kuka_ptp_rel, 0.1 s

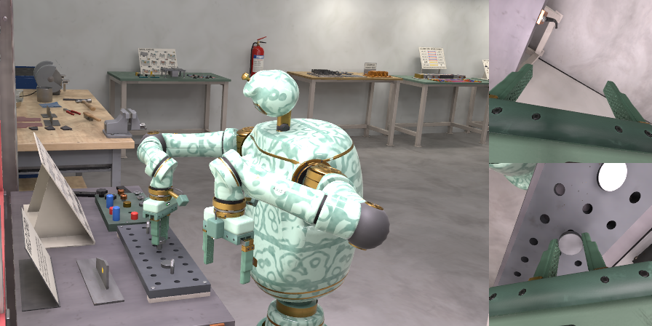R joints 95 30 -88 116 -131 112 -85, 412 -85 77, -1 0 -100, 71 70 0, 35. L joints 113 81 -84 118 150 -134 107, 391 400 196, -1 0 -100, -34 94 0, 110. Torso joints 277. Base. Camera 819 1518 728, -37 -90 -25, -93 36 6

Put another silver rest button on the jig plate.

R: PTP_REL {A1 -0.28, A2 -0.08, A3 -0.20, A4 -0.17, A5 -0.23, A6 -0.29, A7 0.06}
R: GRIP(25.2)
